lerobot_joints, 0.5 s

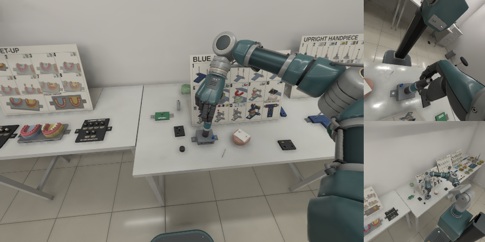R joints 98 43 -97 84 135 -100 -104, 472 -142 146, -5 5 -100, -85 53 7, 17, tips 14 31 124, 24 62 125, 7 63 125, -10 42 56, -22 41 51. Torso joints 562. Base. Head -6 49. Camera 132 -11 521, 65 -6 -75, -10 -100 0
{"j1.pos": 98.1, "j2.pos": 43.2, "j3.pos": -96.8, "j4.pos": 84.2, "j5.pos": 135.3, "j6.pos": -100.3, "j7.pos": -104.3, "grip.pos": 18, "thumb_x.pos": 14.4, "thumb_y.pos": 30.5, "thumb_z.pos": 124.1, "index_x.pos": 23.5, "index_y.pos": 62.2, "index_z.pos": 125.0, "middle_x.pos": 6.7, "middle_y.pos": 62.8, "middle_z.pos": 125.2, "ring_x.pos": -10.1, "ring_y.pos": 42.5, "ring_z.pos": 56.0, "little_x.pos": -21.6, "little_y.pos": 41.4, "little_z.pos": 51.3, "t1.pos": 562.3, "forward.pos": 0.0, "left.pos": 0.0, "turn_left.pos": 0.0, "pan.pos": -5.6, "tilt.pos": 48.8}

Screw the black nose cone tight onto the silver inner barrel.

{"j1.pos": 104.3, "j2.pos": 31.4, "j3.pos": -108.0, "j4.pos": 81.8, "j5.pos": 129.3, "j6.pos": -113.4, "j7.pos": -138.5, "grip.pos": 2, "thumb_x.pos": 15.9, "thumb_y.pos": 46.2, "thumb_z.pos": 119.6, "index_x.pos": 21.9, "index_y.pos": 52.8, "index_z.pos": 122.0, "middle_x.pos": 6.5, "middle_y.pos": 55.9, "middle_z.pos": 122.7, "ring_x.pos": -10.7, "ring_y.pos": 42.1, "ring_z.pos": 56.3, "little_x.pos": -21.2, "little_y.pos": 41.4, "little_z.pos": 51.3, "t1.pos": 561.8, "forward.pos": 0.0, "left.pos": 0.0, "turn_left.pos": 0.0, "pan.pos": -5.6, "tilt.pos": 48.8}
